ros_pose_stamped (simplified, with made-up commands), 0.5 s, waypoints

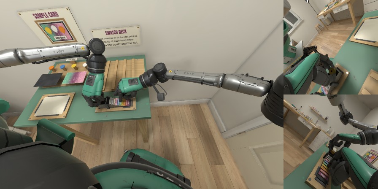R 332 243 835, -27 43 -86, -47 72 51, 0, tips 21 44 80, 17 48 125, 6 44 74, -10 40 66, -22 39 60. L 287 326 861, 1 -1 -100, 100 2 1, 18, tips 16 -31 124, 24 -63 125, 7 -64 125, -9 -40 58, -21 -40 53. Base. Head 23 47. Camera 144 31 1245, 50 27 -82, 38 -92 -7
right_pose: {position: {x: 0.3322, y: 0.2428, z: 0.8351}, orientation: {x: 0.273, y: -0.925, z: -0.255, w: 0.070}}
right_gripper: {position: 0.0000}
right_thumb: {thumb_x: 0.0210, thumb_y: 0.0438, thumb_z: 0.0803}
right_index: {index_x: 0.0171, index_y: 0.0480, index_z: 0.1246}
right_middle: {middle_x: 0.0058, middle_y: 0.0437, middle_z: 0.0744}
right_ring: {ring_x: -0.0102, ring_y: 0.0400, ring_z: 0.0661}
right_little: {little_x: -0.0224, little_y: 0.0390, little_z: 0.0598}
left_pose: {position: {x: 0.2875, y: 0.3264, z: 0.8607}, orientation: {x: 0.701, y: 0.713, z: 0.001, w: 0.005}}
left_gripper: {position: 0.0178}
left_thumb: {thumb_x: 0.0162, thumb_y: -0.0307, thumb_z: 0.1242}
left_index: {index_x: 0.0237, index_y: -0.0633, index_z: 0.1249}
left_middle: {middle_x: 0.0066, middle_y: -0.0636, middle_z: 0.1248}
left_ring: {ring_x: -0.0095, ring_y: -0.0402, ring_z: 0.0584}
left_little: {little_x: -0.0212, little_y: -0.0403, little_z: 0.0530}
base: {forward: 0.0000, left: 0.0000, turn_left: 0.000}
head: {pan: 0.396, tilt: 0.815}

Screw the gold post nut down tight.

right_pose: {position: {x: 0.3322, y: 0.2432, z: 0.8318}, orientation: {x: 0.273, y: -0.925, z: -0.254, w: 0.070}}
right_thumb: {thumb_x: 0.0209, thumb_y: 0.0437, thumb_z: 0.0806}
right_index: {index_x: 0.0170, index_y: 0.0457, index_z: 0.1238}
right_middle: {middle_x: 0.0058, middle_y: 0.0437, middle_z: 0.0743}
right_ring: {ring_x: -0.0104, ring_y: 0.0401, ring_z: 0.0658}
right_little: {little_x: -0.0227, little_y: 0.0383, little_z: 0.0592}
left_pose: {position: {x: 0.2876, y: 0.3267, z: 0.8613}, orientation: {x: 0.894, y: 0.448, z: 0.002, w: 0.000}}
left_gripper: {position: 0.0036}
left_thumb: {thumb_x: 0.0148, thumb_y: -0.0415, thumb_z: 0.1212}
left_index: {index_x: 0.0232, index_y: -0.0600, index_z: 0.1241}
left_middle: {middle_x: 0.0065, middle_y: -0.0586, middle_z: 0.1231}
left_ring: {ring_x: -0.0095, ring_y: -0.0410, ring_z: 0.0568}
left_little: {little_x: -0.0213, little_y: -0.0417, little_z: 0.0514}
base: {forward: -0.0001, left: -0.0001, turn_left: 0.000}
head: {pan: 0.392, tilt: 0.814}
